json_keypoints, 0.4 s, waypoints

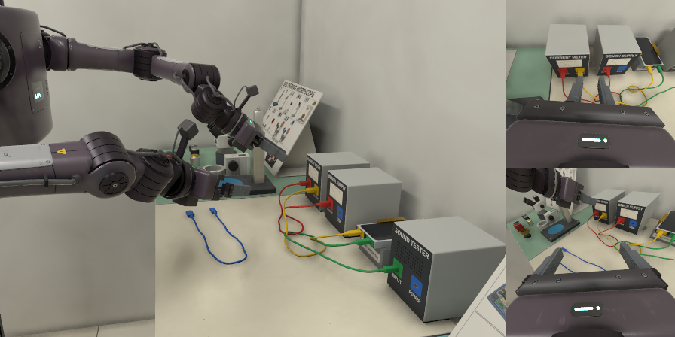R 490 -217 156, 64 69 -34, 72 -69 -7, 110. L 664 -43 158, 81 -13 -57, -16 -99 0, 28. Base. Camera 382 -1010 433, 21 93 -30, 98 -21 0
{"right": {"points": [413.3, -300.0, 196.4, 443.1, -171.7, 160.3, 536.4, -261.8, 151.3]}, "left": {"points": [567.5, -27.0, 226.5, 660.6, -66.6, 157.8, 668.3, -19.5, 157.6]}, "base": [0.0, 0.0, 0.000]}

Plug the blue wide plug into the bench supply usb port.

{"right": {"points": [411.1, -288.3, 194.4, 453.1, -173.4, 156.1, 518.7, -234.7, 149.9]}, "left": {"points": [562.8, -14.1, 232.5, 655.9, -53.7, 163.7, 663.6, -6.6, 163.5]}, "base": [0.0, 0.1, 0.000]}
